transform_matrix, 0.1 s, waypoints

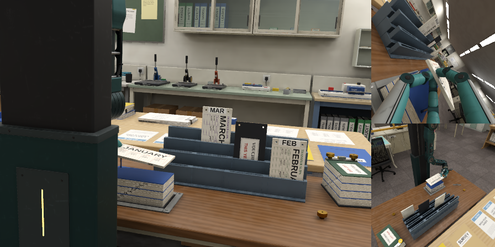R 262 28 144, 41 -91 -1, -82 -38 43, 1, tips 0 -6 151, 13 7 153, -5 3 151. Base. Camera -815 -430 461, 96 21 -19, 23 -97 4
matrix: 0.399 -0.819 0.412 0.262 0.167 -0.377 -0.911 0.028 0.902 0.432 -0.014 0.144; gripper: 0.001; thumb: 0.000 -0.006 0.151; index: 0.013 0.007 0.153; middle: -0.005 0.003 0.151
base: 0.000 0.000 0.000

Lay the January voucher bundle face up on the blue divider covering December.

matrix: 0.439 -0.796 0.417 0.261 0.179 -0.378 -0.908 0.028 0.880 0.474 -0.023 0.125; gripper: 0.021; thumb: 0.000 0.013 0.138; index: -0.017 -0.011 0.130; middle: 0.020 -0.011 0.130
base: 0.001 0.000 0.000
